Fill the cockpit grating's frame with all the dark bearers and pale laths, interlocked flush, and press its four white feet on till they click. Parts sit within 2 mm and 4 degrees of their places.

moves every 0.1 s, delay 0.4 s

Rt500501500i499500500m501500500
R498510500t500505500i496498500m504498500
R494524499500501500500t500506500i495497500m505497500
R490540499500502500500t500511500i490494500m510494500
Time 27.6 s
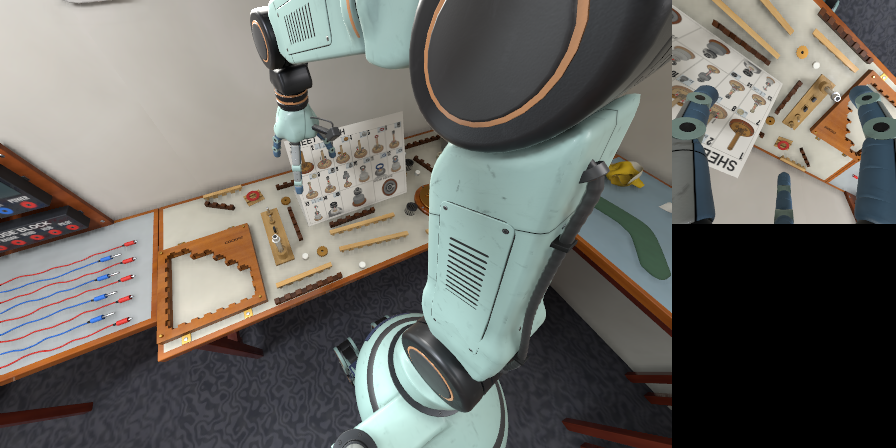C556 R480595358501600500412501452142t500418647i571541647m429541647e526511288

R487553498500503500500t500510500i491494500m509494500
R486558498500503500500t500508500i491495500m509495500
R485561498500503501500t500506499i491495499m509495499
R485560498500503501500t500505500i491495500m509495500
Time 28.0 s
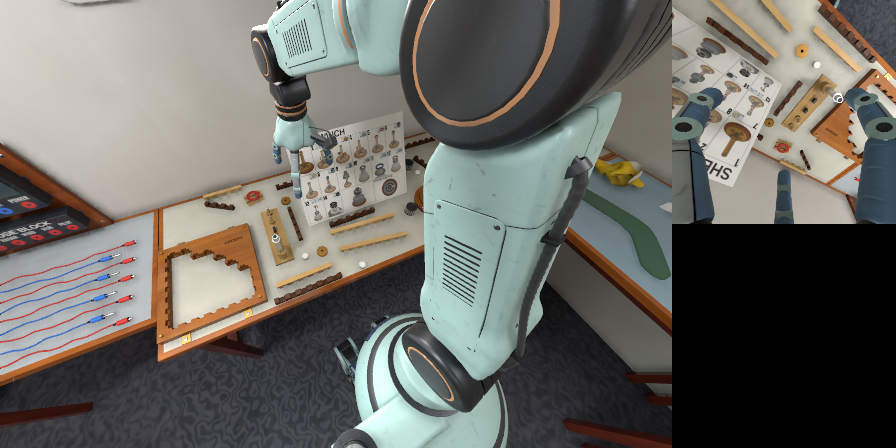C556 R478605358501600500411501454132t500426647i564537647m436537647e524513291

R486560497500504500500t500506500i490494500m510494500
R486559497501503500500t500507500i490494500m510494500
R485560498501503499500t500508500i490494500m510494500
R489549498t500508500i490494500m510494500
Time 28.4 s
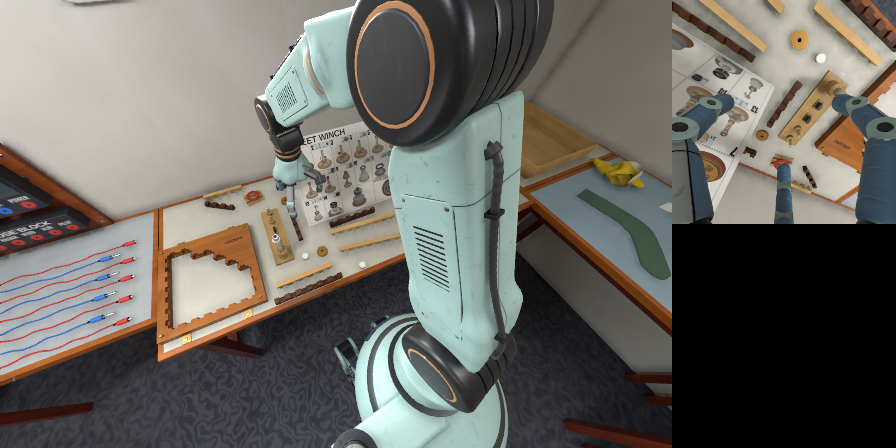C556 R471631357501600500409500458107t500436647i552530647m448530647e515520301

R494533499500501501500t500508500i490494500m510494500
R499516500500501502500t500508500i490494500m510494500
R501505500t500509500i489494500m511494500
Rt500512500i489494500m511494500
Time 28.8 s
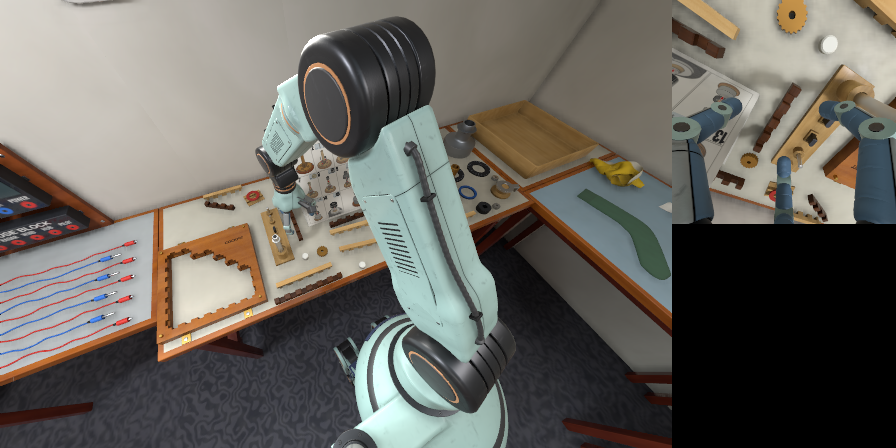C556 R466656356502600500408502461083t500445647i540523647m460523647e504531310

R500500500t500512500i489494500m511494500
Rt500512500i495497500m505497500
Rt500512500i496497500m504497500
Rt500510499i498499499m502499499
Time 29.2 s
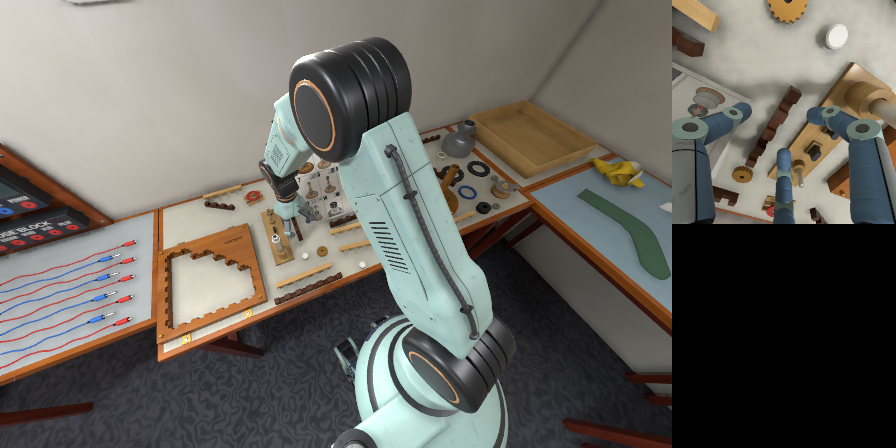C556 R465660356500600500407500462056t500457647i528516647m472516647e503533312

Rt500509497i486492494m514492494
Rt500505500i499500500m501500500
R500505500t500507498i491495496m509495496
R500514500500499501500t500500501i505503502m495503502
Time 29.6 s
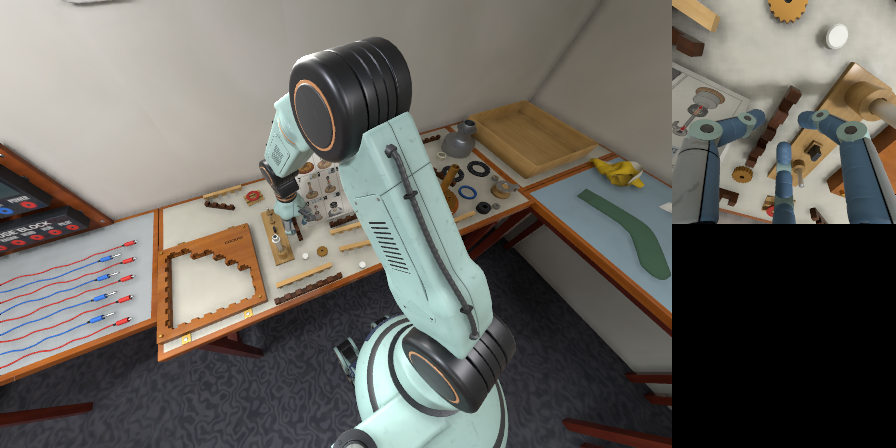C556 R465660356500600500407500462036t500472647i521512647m478512647e503533312

R500519501
R500518501i504502503m496502503
R500512500t500503501i498499501m502499501
hold
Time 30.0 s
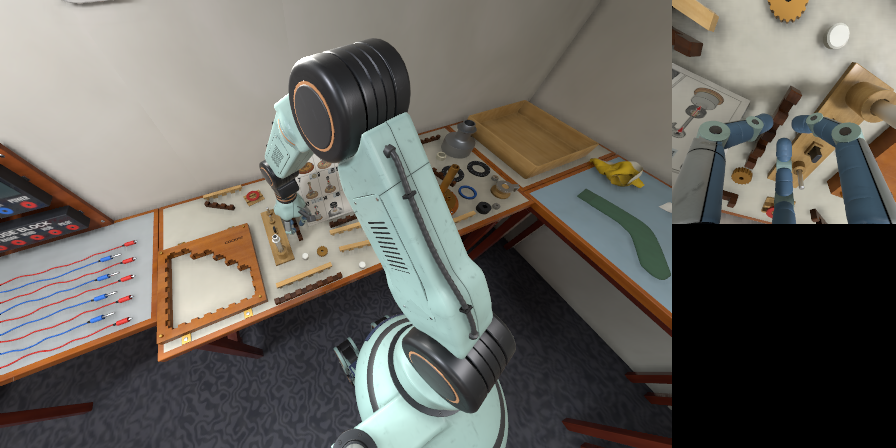C556 R465663356500600500408500462020t500479645i514508644m486508644e502535313

Rt500504500i496498500m504498500
Rt500505500i496498500m504498500
Rt500505500i496498500m504498500
Rt500499500i496497500m502499500
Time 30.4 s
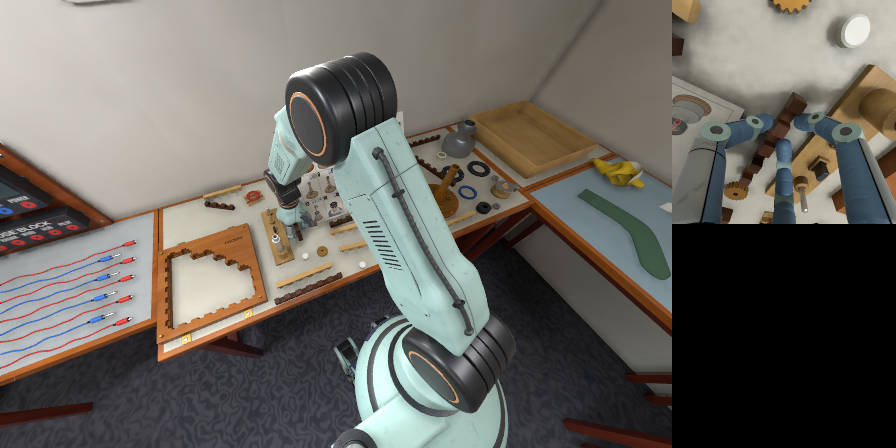C556 R465668356500600500408500461023t500479647i517510646m483510646e501538315

Ri498498500m500499500
Rt500505498i496497498m505497498
Rt500508498i496497497m506496497
Rt500506498i497498498m504497498
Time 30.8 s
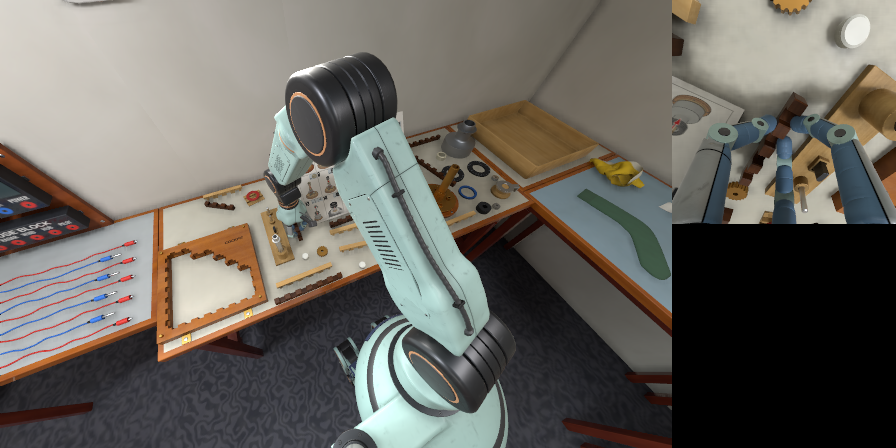C556 R465668356500600500408500461018t500482647i513508647m486509647e501538315

R500497500
R500491500
R500479500i497497498
R500466500
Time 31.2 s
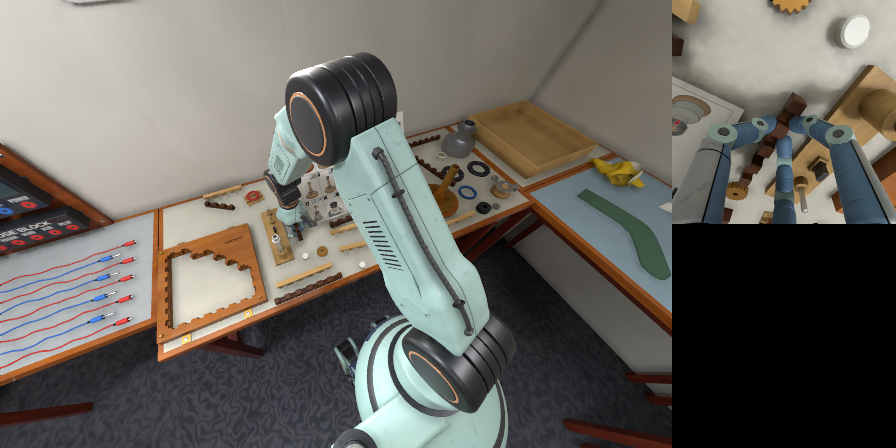C556 R465668356500600500408500461016t500482647i513508647m487509647e501538315

R500469499
R500485500
Rm504496497
Rm504495497
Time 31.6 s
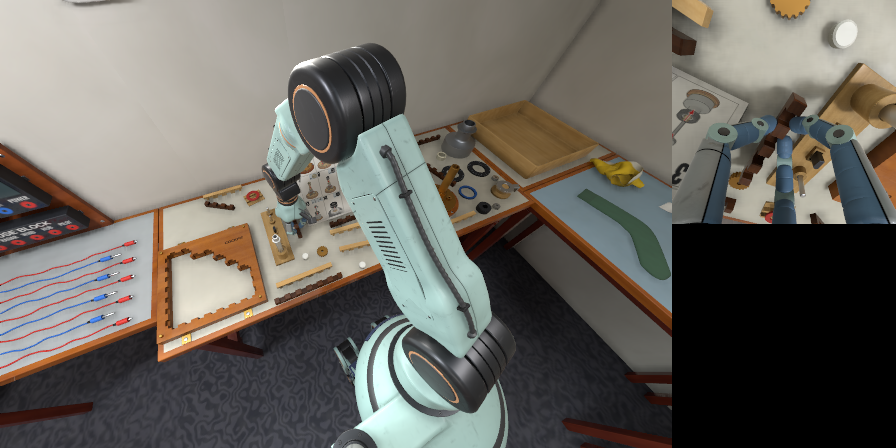C556 R465659356499600500408500461016t500482647i513508646m487509647e504533312

Ri497496498
R492493500
R480483500t500505498
R465479495500501500500
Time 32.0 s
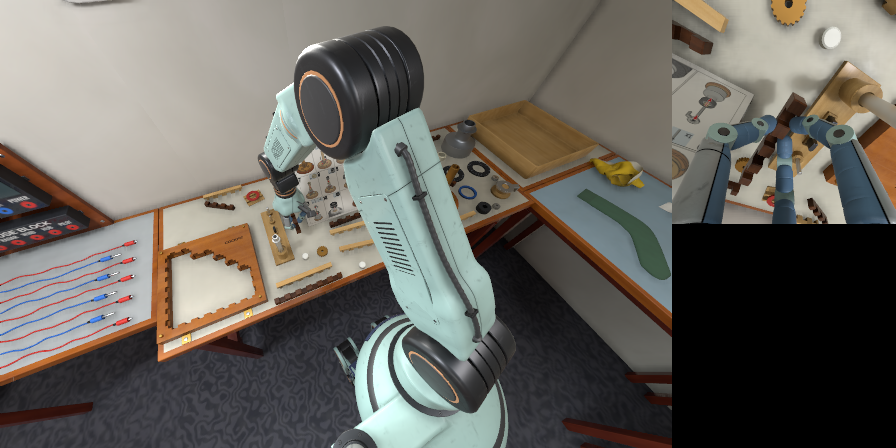C556 R465655356500600500408500461016t500482647i513508646m487508646e505531310

R451480486
R448485472t500506498i496496498
R456493458
R465498447500500501500
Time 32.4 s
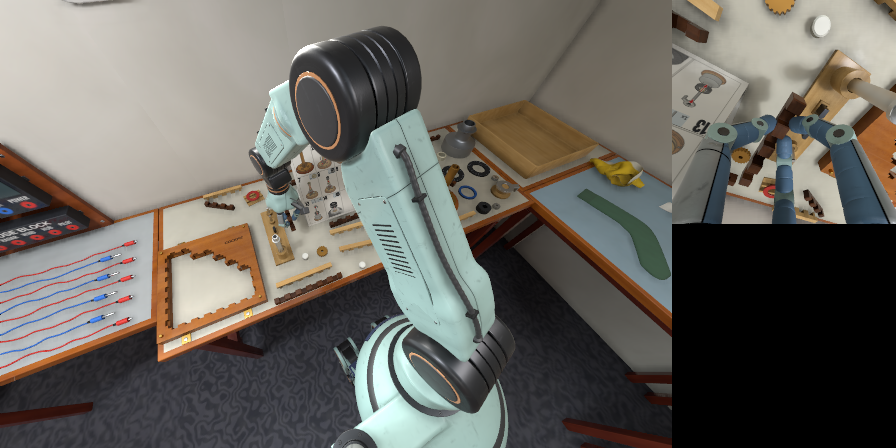C556 R457649356500600500408500462016t500482647i513508646m487508646e503531308

R472502441
R478505440
R481509441500499501500
R483517441500499500500
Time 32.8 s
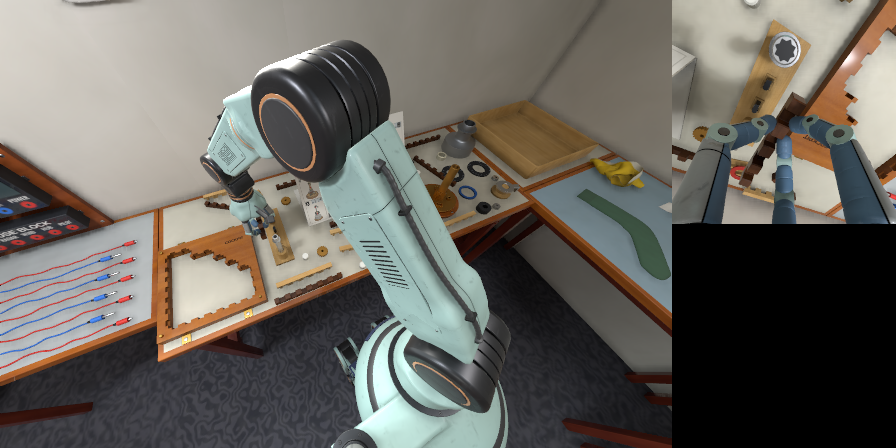C556 R437645339500600501407500462016t500482647i513508646m487508646e495531300

R484526443500499498500
R488528457
R494523478499500502500
R499515492
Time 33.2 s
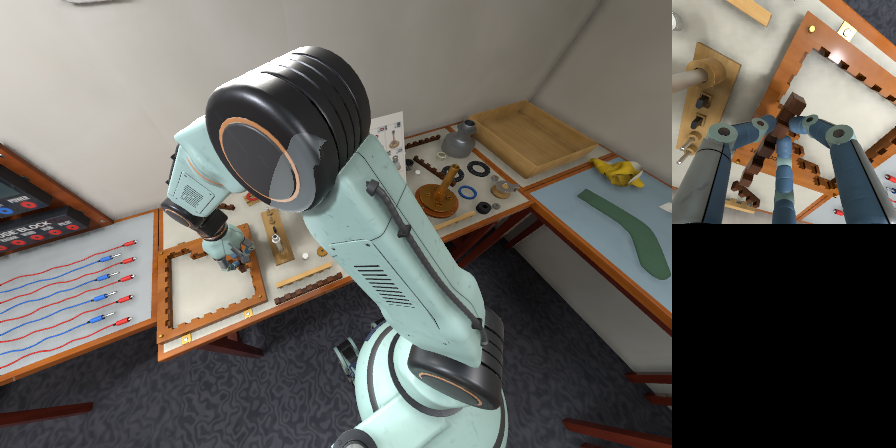C556 R428650313499600501408500461016t500482647i513508646m487508646e489530290

R500505499
hold
hold
R500501501
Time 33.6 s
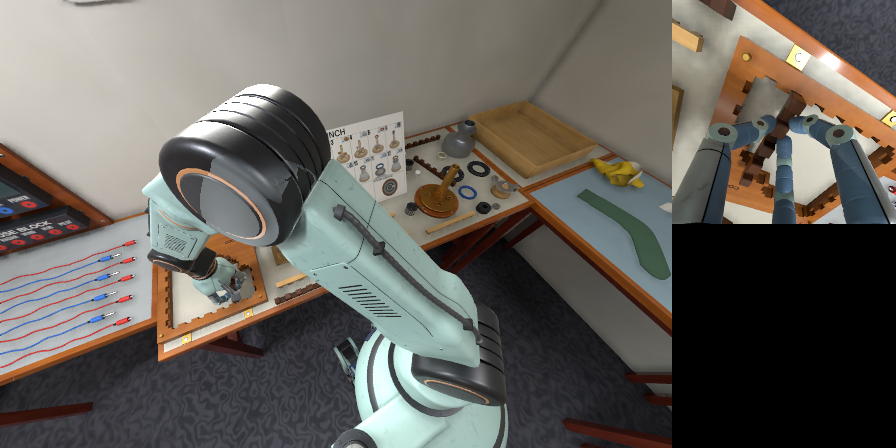C556 R424660301499600501408499461016t500482647i513508646m487508646e483534286

R499502502499500499500
R498504503499500497500
R498504502
R500503501500500501500
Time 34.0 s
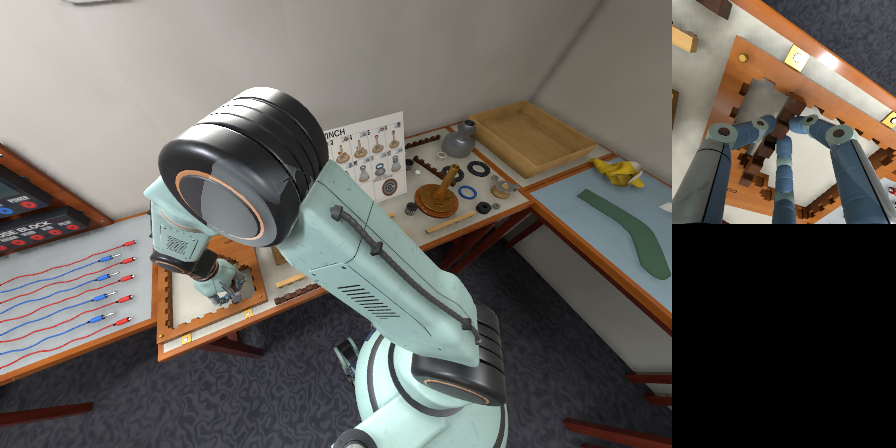C556 R424660301499600501408499461016t500482647i513508646m487508646e482534287

R501503500
hold
R500502500
R500502501
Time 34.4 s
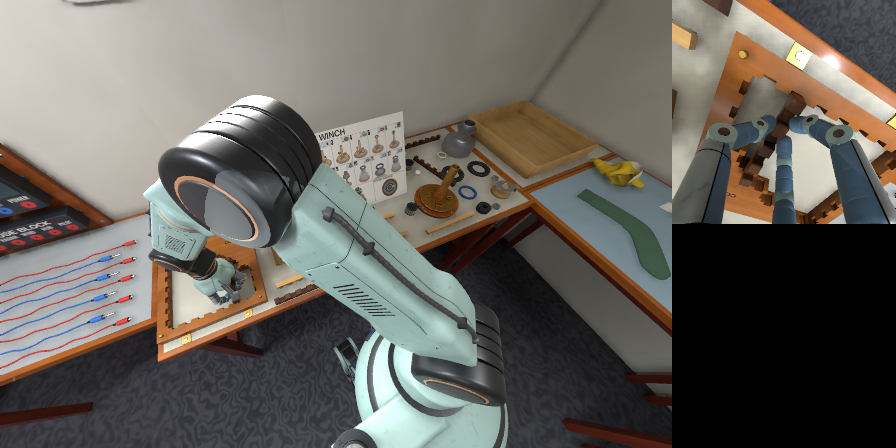C556 R424662302500600500408500461016t500482647i513508646m487508646e481536287

R500502501
R499502500
R499503500
R500504499i497496498m503495498
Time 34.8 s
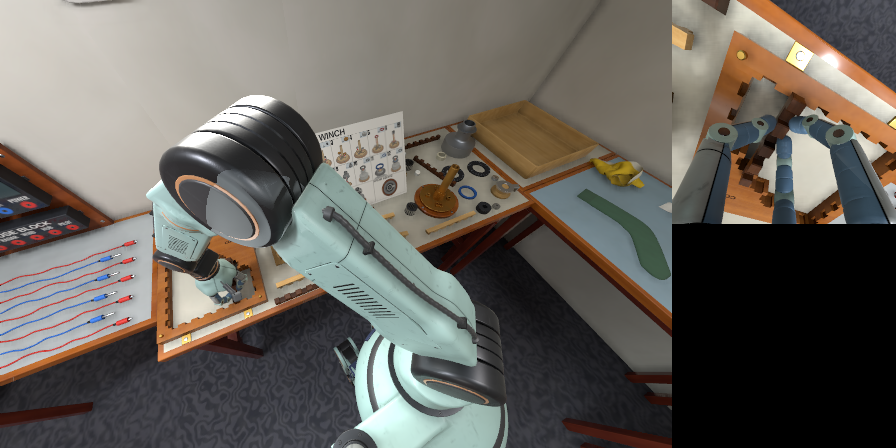C556 R424663302500600500408500461016t500482647i513508646m487508646e481536288

hold
R500501500
hold
hold
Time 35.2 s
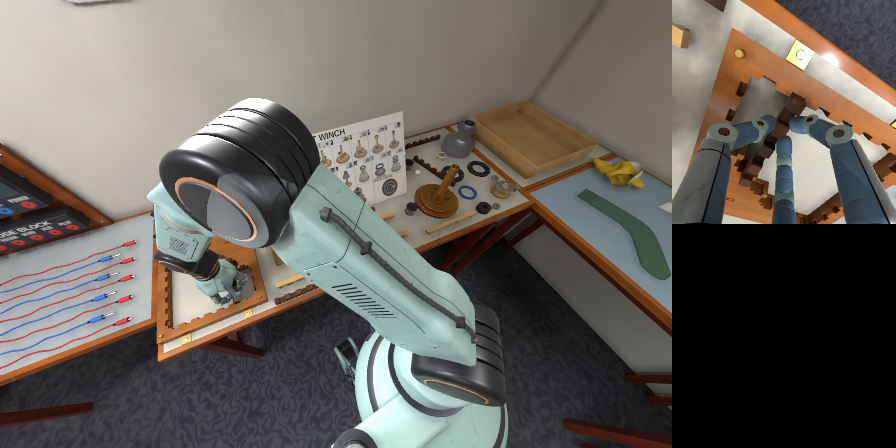C556 R424664302500600500408500461016t500482647i513508647m487508646e480537288

R500502500
R500505500
R500506500
R500506500t500505498i498496498m503496498
Rt500502499i499499499m501499499
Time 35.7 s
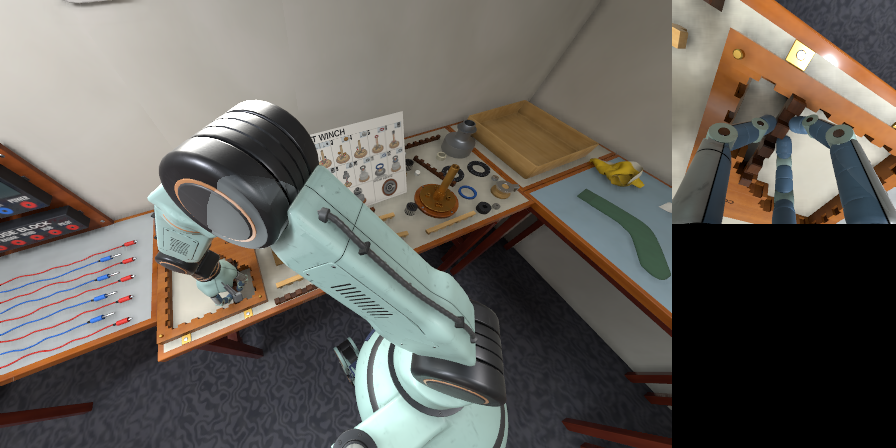C556 R424664302500600500408500461016t500482647i513508646m486508647e480537288

Rt500499500i501501500m499501500
Rt500497500i503502500m497502500
Rt500497500m497501500
hold
